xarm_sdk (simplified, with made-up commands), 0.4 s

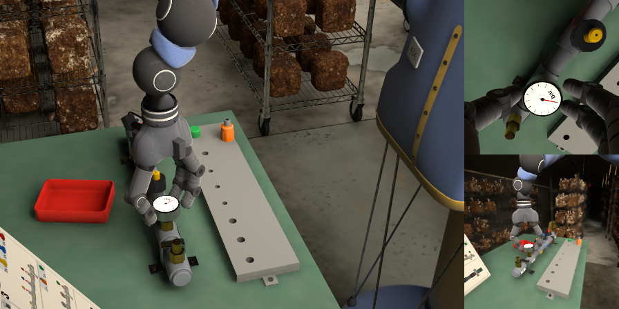R 706 139 90, 1 1 -100, -83 -56 -1, 51, tips 0 -38 177, 15 36 178, -15 37 178. Camera 832 1075 862, -21 -79 -58, -97 25 1
arm.set_servo_cartesian([706.4, 138.7, 90.2, -179.4, 0.3, -55.9])
arm.set_gripper_position(287)
arm.move_thumb(0.0, -37.5, 176.6)
arm.move_index(15.2, 36.3, 178.4)
arm.move_middle(-15.2, 36.6, 178.3)

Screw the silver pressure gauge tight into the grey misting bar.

arm.set_servo_cartesian([704.7, 139.5, 89.7, -179.1, 0.1, -6.7])
arm.set_gripper_position(291)
arm.move_thumb(0.0, -37.7, 176.6)
arm.move_index(15.2, 36.2, 178.5)
arm.move_middle(-15.2, 37.3, 178.3)
